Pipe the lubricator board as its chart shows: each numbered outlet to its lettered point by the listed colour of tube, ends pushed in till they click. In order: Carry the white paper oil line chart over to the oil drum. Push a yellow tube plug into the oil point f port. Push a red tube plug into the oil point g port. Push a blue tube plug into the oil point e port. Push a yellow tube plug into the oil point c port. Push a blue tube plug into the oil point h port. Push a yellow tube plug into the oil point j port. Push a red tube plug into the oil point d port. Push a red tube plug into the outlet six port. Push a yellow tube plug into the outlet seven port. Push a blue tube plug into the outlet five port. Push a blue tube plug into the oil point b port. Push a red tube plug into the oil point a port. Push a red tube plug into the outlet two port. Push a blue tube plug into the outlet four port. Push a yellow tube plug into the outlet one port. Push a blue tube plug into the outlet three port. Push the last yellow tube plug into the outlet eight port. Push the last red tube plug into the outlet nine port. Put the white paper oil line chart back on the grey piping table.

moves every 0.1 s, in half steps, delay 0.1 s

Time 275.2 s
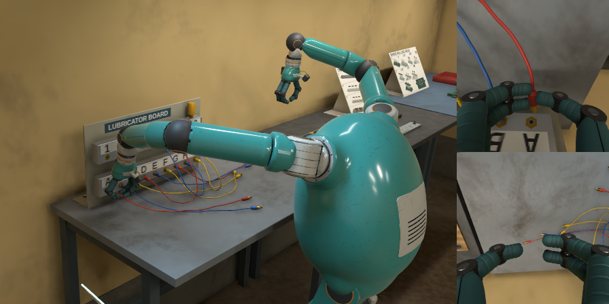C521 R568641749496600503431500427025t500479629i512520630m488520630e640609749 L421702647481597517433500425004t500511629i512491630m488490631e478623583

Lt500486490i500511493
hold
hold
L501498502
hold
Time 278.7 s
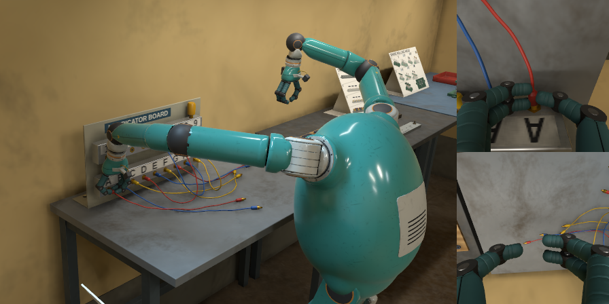C521 R568641749497600503431500428025t500479629i512520630m488520630e640609749 L413702655485597517427500432004t500512630i512491631m488490632e478631598

hold
hold
L500500500t500486489i500510493m500512491
L498500501t500497496i500499498m500501497
L498498501t500506499i500492500m500493499
Lt500508500i500491500m500492499
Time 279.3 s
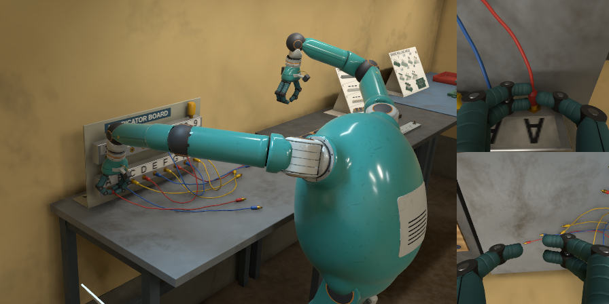C521 R568641749497600503431500427025t500479629i512520630m488520630e640609749 L413702655485597517426500432006t500512629i512490630m488489631e478632599

Lt500508501i500491501m500492500
Lt500504500i500496500m500496500
Lt500501500i500499500m500499500
Lt500499500i500501500
hold
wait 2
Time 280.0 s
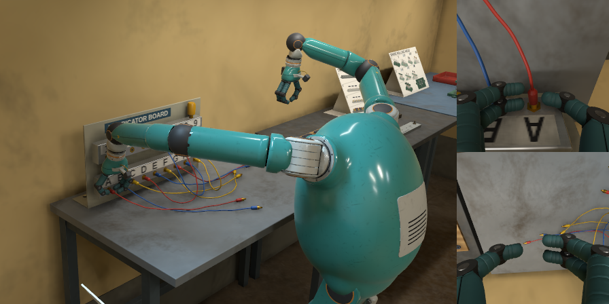C521 R568641749496600503431500427025t500479629i512520630m488520630e640609749 L413702655485597517426500432021t500519629i512482631m488482630e478632599

L514482485500502500500t500502500i500498500m500498500
L529460471500504500500e495448442
L534432465500506500500
L536412468499510498500
L526398478498516497500
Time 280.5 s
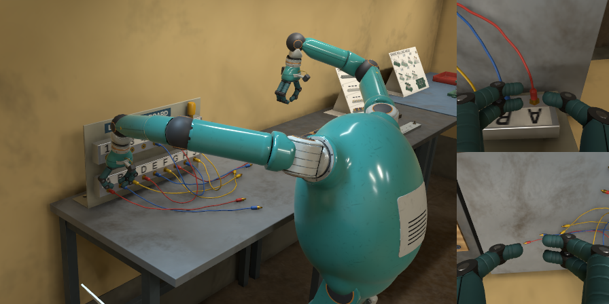C521 R568641749496600503431500427025t500479629i512520630m488520630e640609749 L420688648485597517423500436024t500521629i512480631m488480630e478619585

L516392488498518497500
L513388498499522498500e512454496
L518390504499526498500e512454506
L541404512499532498500
L565424521496538498500
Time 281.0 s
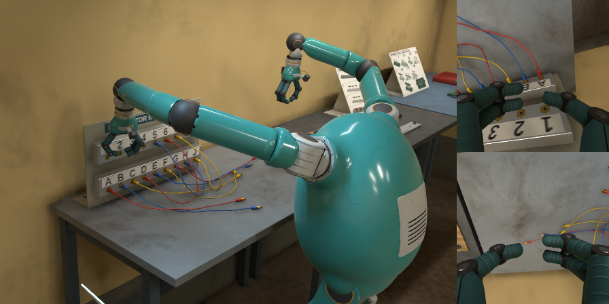C521 R568642749497600503431500427025t500479629i512520630m488520630e640609749 L427660648491598519410500456024t500521629i512480631m488480630e481608582

L583440528497542500500
L596460533499542498500
L602474534499540498500e508478491
L603482536499540498500e507480500
L603492536499540498500e506488501
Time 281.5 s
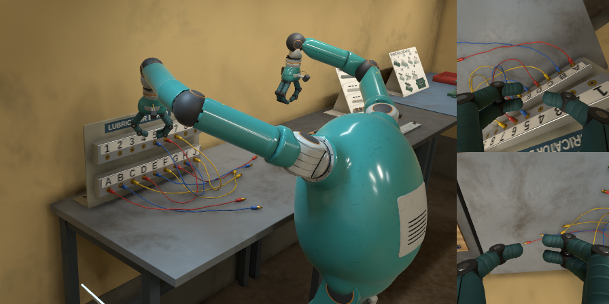C521 R568641749497600503431500427025t500479629i512520630m488520630e640609749 L450649656497598519401499489024t500521629i512480631m488480630e483602579

L606498536499540498500e504488509
L605502535499538498500
L605506535499538498500
L603508536499538498500
L603514536499538498500e503492535
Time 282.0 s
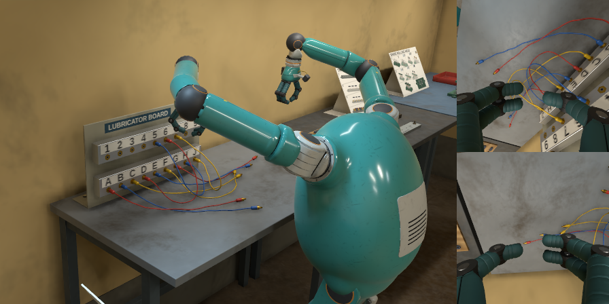C521 R568641749497600503431500427025t500479629i512520630m488520630e640609748 L482649667505598517405499530024t500521629i512480631m488480630e485599583

L602520534499538498500
L603524536500540497500
L598536535499540498500
L594546533500540500500e504506556
L583560528500540500500
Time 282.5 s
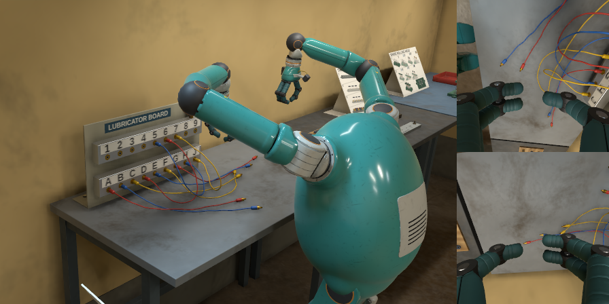C521 R568641749497600503431500427025t500479629i512520630m488520630e640609748 L507657676510599513420500560024t500521629i512480631m488480630e485600594

L569578523500538500500
L545596514500532500500
L522604506500526500500e492548533
L507610502500522500500e492550526
L501610502500520500500e492556523
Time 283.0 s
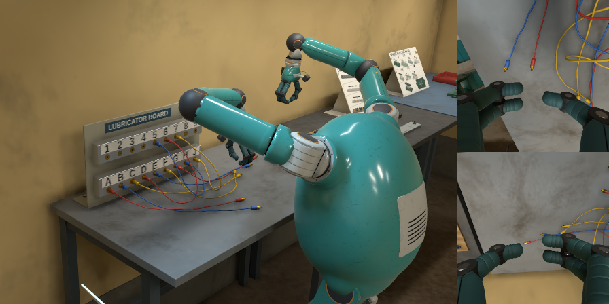C521 R568641749497600503431500427025t500479629i512520630m488520630e640609749 L521681680513599509442500581024t500521629i512480631m488480630e485608607

L500612500500516500500e494560522
L500604500500512500500e495556521
L500564497500508500500
L500522497
hold
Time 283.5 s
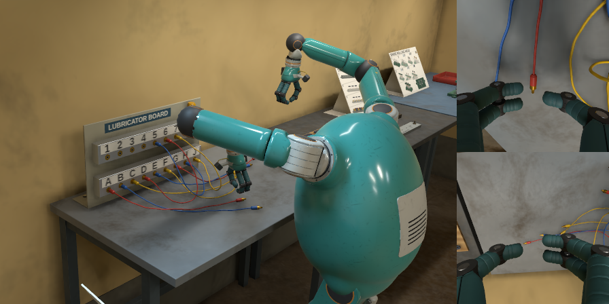C521 R568642749497600503431500427025t500479629i512520630m488520630e640609749 L521705680514599507453501588024t500521629i512480631m488480630e483623613

hold
L504532502
L506560505
L505556504
L501536502
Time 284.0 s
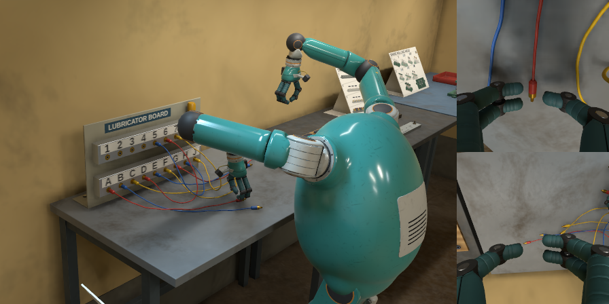C521 R568642749497600503431500427025t500479629i512520630m488520630e640609749 L522713681514599507452501588024t500521629i512480631m488480630e483627615

L500524500
L502518499
L500510500
hold
hold
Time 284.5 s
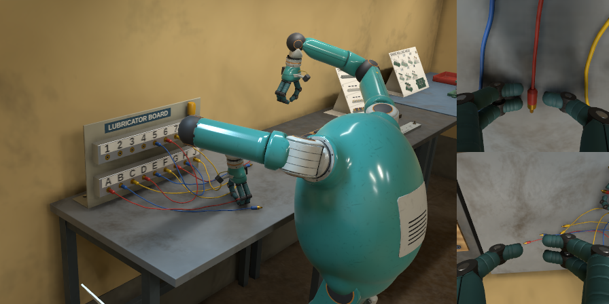C521 R568641749496600503431500427025t500479629i512520630m488520630e640609749 L522718681513599507452500588024t500521629i512480629m488480630e484630616

Li500499502
Lt500496501i500502502m500504500
Lt500495501i500503502m500505500
Lm500505500
Lt500497501i500503502m500505500
Li500503502m500505500
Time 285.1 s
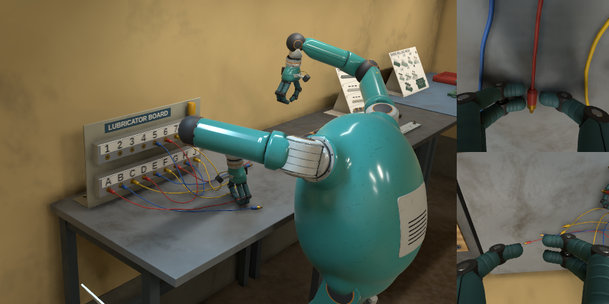C521 R568641749497600503431500427025t500479629i512520630m488520630e640609749 L522718681513599507452500588014t500516629i512484629m488485631e484631616

Lt500498500i500503501m500505500
Lt500497500i500503501m500505500
Lt500502501i500503502m500500499
Li500503502m500499500
Lt500498498i500500501m500504498
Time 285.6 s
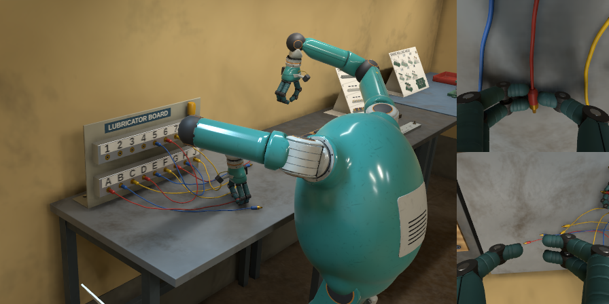C521 R568641749496600503431500427025t500479629i512520630m488520630e640609749 L522718681513599507452500588010t500515629i512488629m488488631e484631616

Lt500489494i500505497m500510495
Lt500483489i500510494m500515491
Lt500483489i500512494m500515491
Lt500483489i500513494m500516491
hold
hold
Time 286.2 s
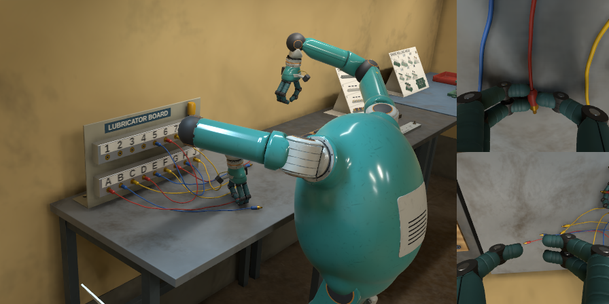C521 R568641749496600503431500427025t500479629i512520630m488520630e640609749 L522718681513599507452500588005t500512628i512489628m488490630e484631616

hold
L499476498500498500500
L499444498500496500500e500460490
L498412501501492502500t500484489i500513494m500516491e501442484
L500394500500490500500t500487492i500510496m500513494e503438480
L500390500499488498500e505438479
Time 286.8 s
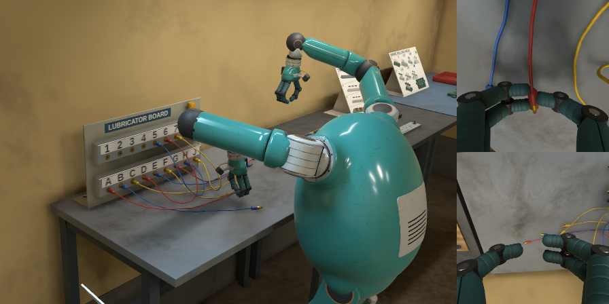C521 R568641749496600503431500427025t500479629i512520630m488520630e640608748 L522704681512599508448500586005t500512628i512489629m488491630e484620613

L498386501500486500500t500485490i500511494m500514492e507438480
L500388500500484500500t500483489i500513493m500516491e507442480
L497388500500482500500t500485490i500511494m500514492e510444480
L485390496497478500500t500483489i500513493m500516491e511446475
L468394491497472500500t500481487i500514492m500517490e511450467
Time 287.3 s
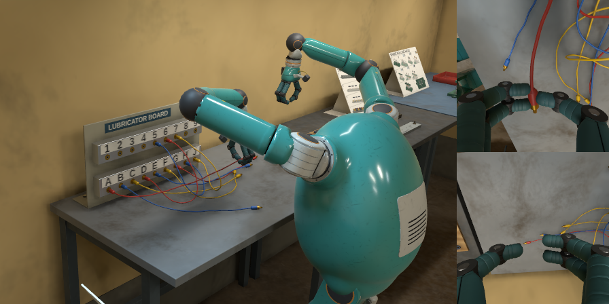C521 R568641749497600503431500427025t500479629i512520630m488520630e640609749 L521672681511599510436500577005t500512629i512489629m488491631e486603606

L447410485500464500500t500482488e505462456
L427426479500458500500t500484489i500512493m500515491e502472449
L412444475500454500500t500486491i500510495m500514493e499482448
L403460472500452500500e497492452
L396478470498452501500e494502455
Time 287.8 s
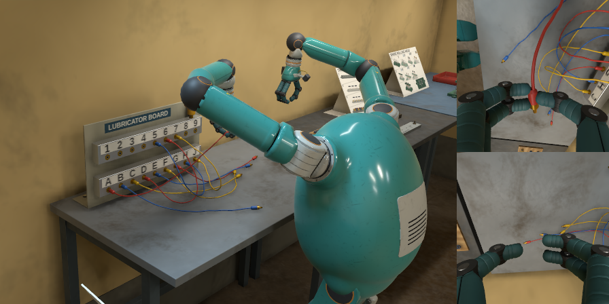C521 R568641749496600503431500427025t500479629i512520630m488520630e640609749 L502651675508599514412500547005t500512629i512489630m488491631e486597593

L393486469498454501500e496502461
L390498469498454501500e495508469
L393502469500454503500e495508474
L393506469501454502500e496508478
L393508469501454502500i500511494
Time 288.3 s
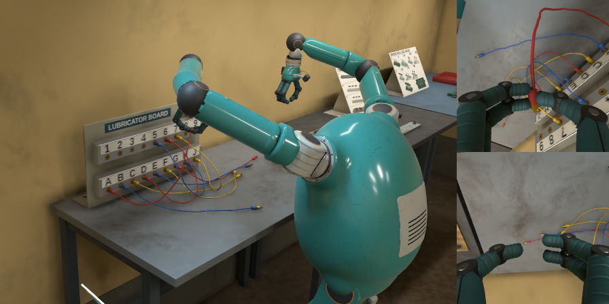C521 R568641749496600503431500427025t500479629i512520630m488520630e640609749 L473649666501599515400500505005t500512629i512489630m488491631e485599584

L393508469500452503500
L393512469498450501500
L394518471500448500500t500485490m500514492
L398524473501446502500t500486491e495512516
L419538478500444503500t500484489i500512493m500515491
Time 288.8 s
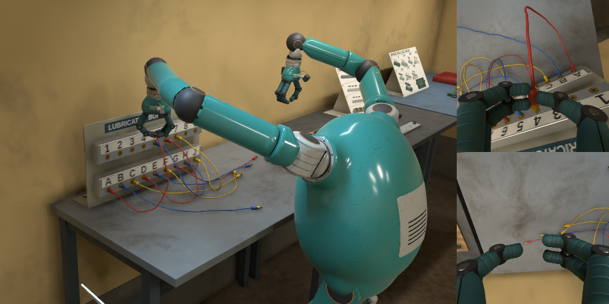C521 R568641749496600503431500427025t500479629i512520630m488520630e640609749 L446652659495599515407501463005t500512629i512489630m488491631e483602585

L443552487500444503500t500482488i500514492m500517490
L462580503500454503500t500483488i500513492m500516490
L473592515500470503500t500486490i500511494m500514492
L487562512500484500500
L496518505t500484489i500512493m500515491
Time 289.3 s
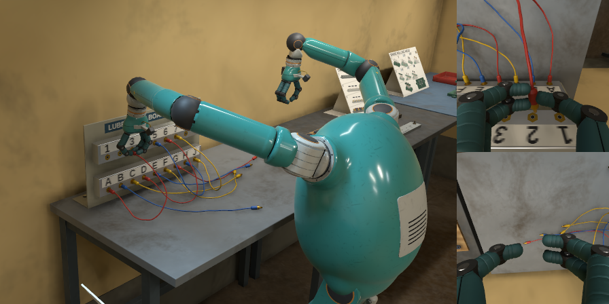C521 R568641749497600503431500427025t500479629i512520630m488520630e640609749 L430671657489599510433500426005t500512629i512489630m488491631e480611591

L501500502501500502500
Lt500486490i500511494m500514492
hold
hold
L485500511498518497500
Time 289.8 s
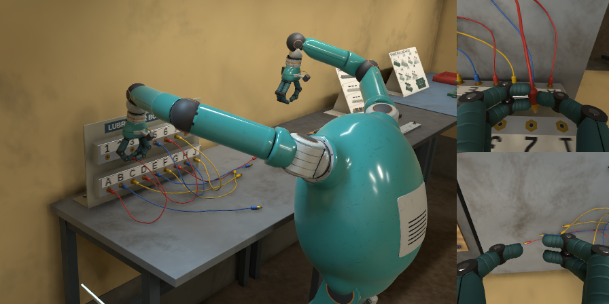C521 R568641749496600503431500427025t500479629i512520630m488520630e640609749 L430672657488599511434500425005t500512629i512489630m488491631e481611591

L474500522494532495500
L473502525494526495500
L478502521498512497500
L485500513
L490500510
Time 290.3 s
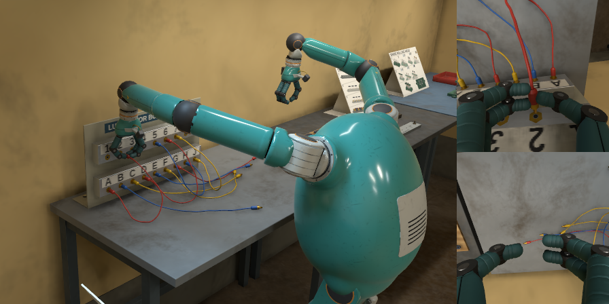C521 R568642749497600503431500427025t500479629i512520630m488520630e640609749 L424672662493599509422501438005t500512629i512489630m488491631e482617605

L488500511
L487500512
Lt500485490
L495500506t500483488i500513492m500516490
Lt500481486i500514491m500517489
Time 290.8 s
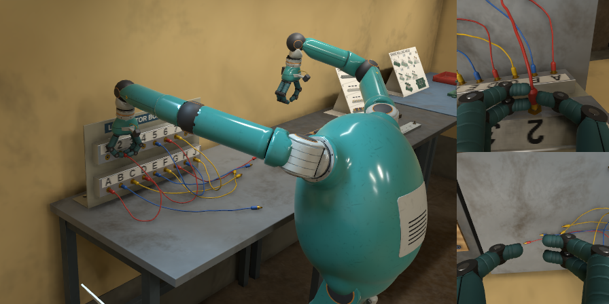C521 R568641749496600503431500427025t500479629i512520630m488520630e640609749 L422672664494599509422501437005t500512629i512489630m488491631e483619611

Li500515491m500518489
hold
hold
L492498509
L487496512
L486496515
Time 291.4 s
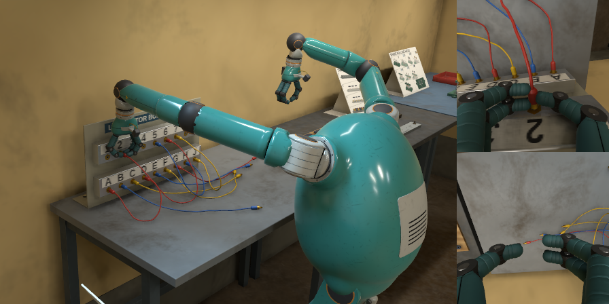C521 R568641749496600503431500427025t500479629i512520630m488520630e640609749 L422672664494599509422501437005t500512629i512489630m488491631e484620613

L486498515e525516554
L486498515502500503500e520510540
hold
hold
hold
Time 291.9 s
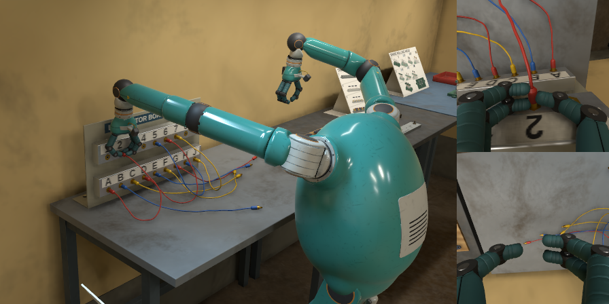C521 R569641749496600503431500427025t500479629i512520630m488520630e640609749 L421672665494599508422500437005t500512630i512489630m488491632e487623622

hold
hold
hold
hold
L496498505
L504498499
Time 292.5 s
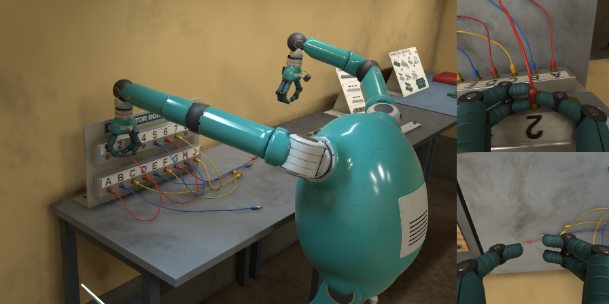C521 R569641749496600503431500427025t500479629i512520630m488520630e640609748 L421672665493599508422500437005t500512630i512489630m488491631e487623622

L510500493
L510500493
hold
hold
hold
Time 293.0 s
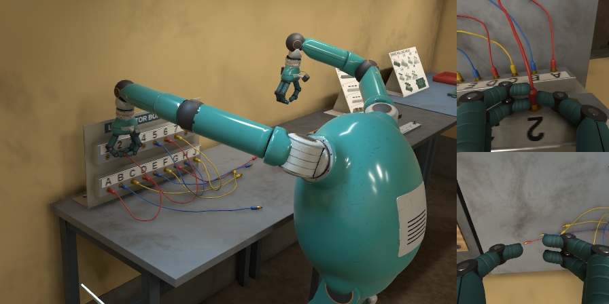C521 R568642750497600503431500428025t500479629i512520630m488520630e640609749 L421672665492599510422500437005t500512630i512489630m488491631e483617611

L500498503
L490498510
L485498513t500482486
L488500514t500480485m500519488
hold
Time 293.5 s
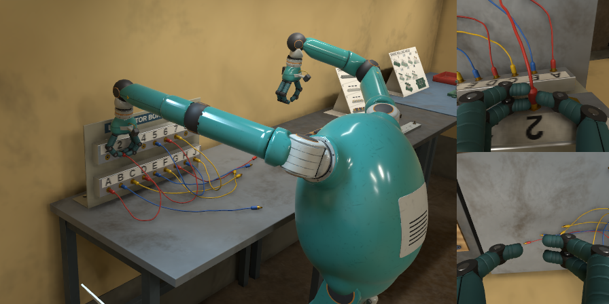C521 R569641749496600503431500427025t500479629i512520630m488520630e640609748 L421672665494599508422500437005t500512630i512489630m488491631e487623622

hold
Li500516490
hold
hold
L494498505
L503500498
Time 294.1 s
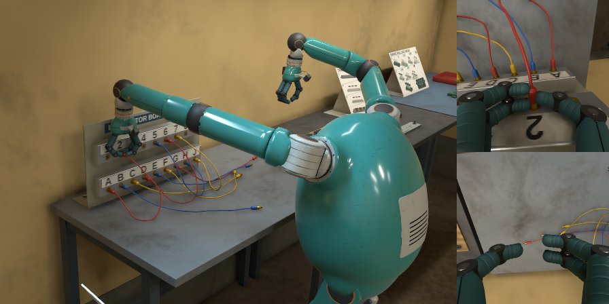C521 R569641749496600503431500427025t500479629i512520630m488520630e640609749 L421672665493599508422500437005t500512630i512489630m488491631e487623622

L511500492
L516500488
L516500488
hold
hold
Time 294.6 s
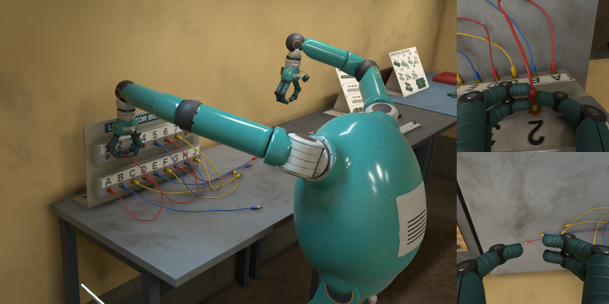C521 R568641749497600503431500427025t500479629i512520630m488520630e640609749 L423672663493599509422500437005t500512630i512489630m488491631e482617608

hold
Lt500482487i500514492m500517490
Lt500486490i500511494m500514492
Lt500485490
L505500496t500490493i500507495m500509494
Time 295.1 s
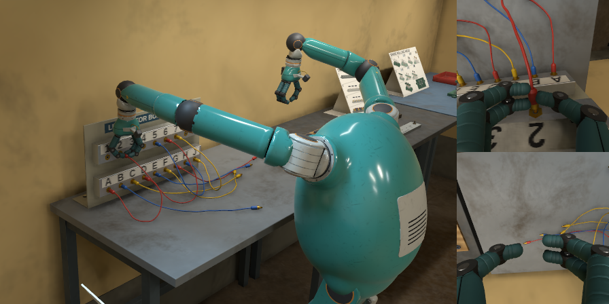C521 R568641749496600503431500427025t500479629i512520630m488520630e640609749 L423672663493599509422500437005t500512630i512489631m488491632e482617607

L510500493t500500497i500499498m500499497
L507500492t500507500i500494500m500492499
Lt500507501i500493501m500491500
Lt500506501i500494501m500492501
Lt500502500i500497500m500497500
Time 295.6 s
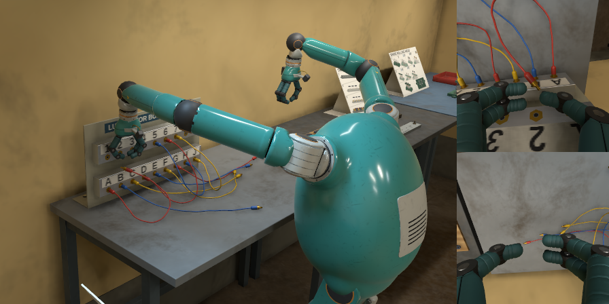C521 R568641749496600503431500427025t500479629i512520630m488520630e640609749 L425672662493599509422500437019t500519630i512482631m488482631e482616604

hold
hold
Li500501500
hold
hold
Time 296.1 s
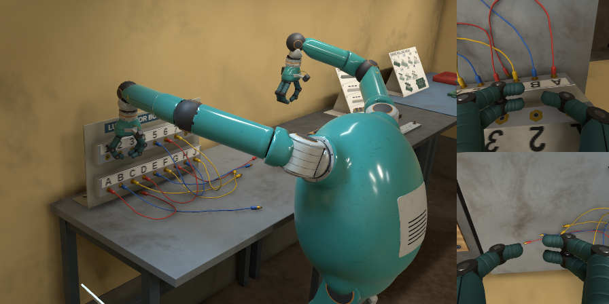C521 R568641749496600503431500427025t500479629i512520630m488520630e640609749 L425672662493599509422500437020t500519630i512482630m488482631e482616604

hold
hold
hold
hold
hold
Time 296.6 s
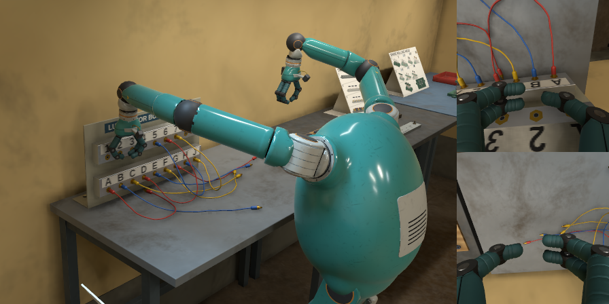C521 R568641749496600503431500427025t500479629i512520630m488520630e640609749 L425672662493599509422500437020t500519630i512482630m488482631e482616604

hold
hold
hold
hold
hold
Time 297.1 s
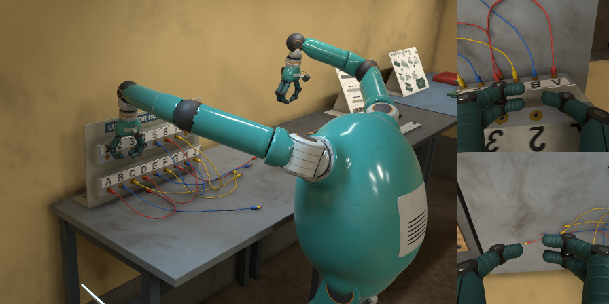C521 R568641749496600503431500427025t500479629i512520630m488520630e640609749 L425672662493599509422500437020t500519630i512482630m488482631e482616604

hold
hold
hold
hold
hold
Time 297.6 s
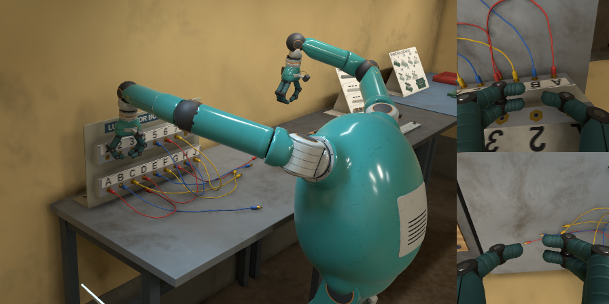C521 R568641749496600503431500427025t500479629i512520630m488520630e640609749 L425672662493599509422500437020t500519630i512482630m488482631e482616604

hold
hold
hold
hold
hold
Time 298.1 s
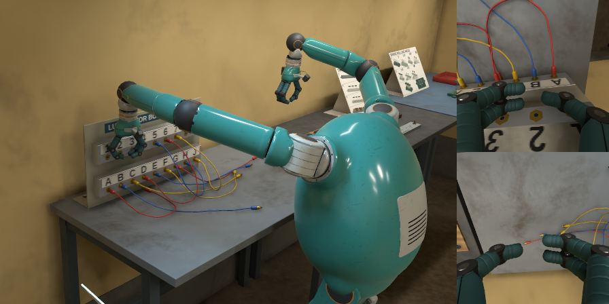C521 R568641749496600503431500427025t500479629i512520630m488520630e640609749 L425672662493599509422500437020t500519630i512482630m488482631e482616604

hold
hold
hold
hold
hold
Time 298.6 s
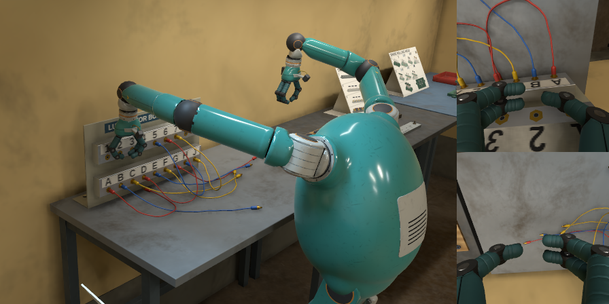C521 R568641749496600503431500427025t500479629i512520630m488520630e640609749 L425672662493599509422500437020t500519630i512482630m488482631e482616604

hold
hold
hold
hold
L523492478500504500500t500502500i500497500m500498500
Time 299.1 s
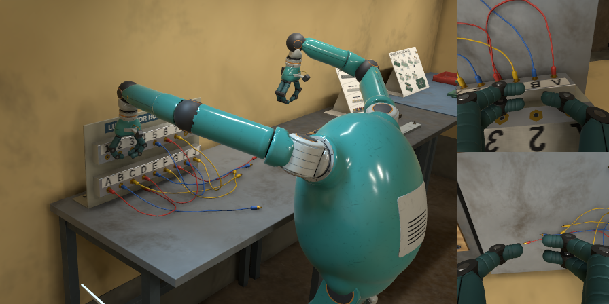C521 R568641749496600503431500427025t500479629i512520630m488520630e640609749 L425672662493599509422500437020t500519630i512482630m488482631e482616604

L550484456500506500500t500507500i500493500m500493500
L561480445500512500500i500493500
L565490447499530498500
L560502453499544498500e506484424
L546514468499552498500e505492449
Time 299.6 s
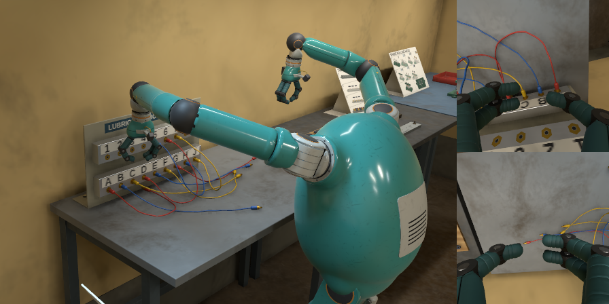C521 R568641749496600503431500427025t500479629i512520630m488520630e640609748 L440670649494599510410499455034t500526630i512475631m488475631e481608580

L535520480500558497500
L528524484499558496500
L527518485499556498500
L528520484500556500500
L528522484500558500500
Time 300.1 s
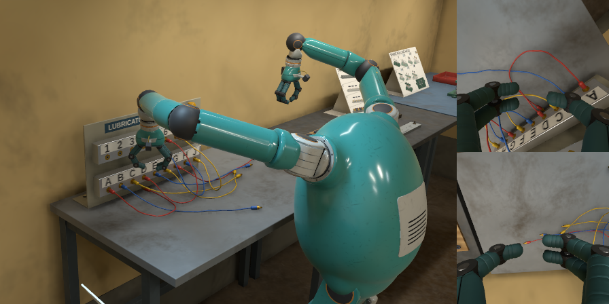C521 R568641749496600503431500427025t500479629i512520630m488520630e640609749 L449675645500599511400499508034t500526630i512475631m488475631e481611572

L528522484499558498500e501506484
L527524485499556498500e502502489
L527530485500556500500
L522546489500552500500
L510576497499538498500
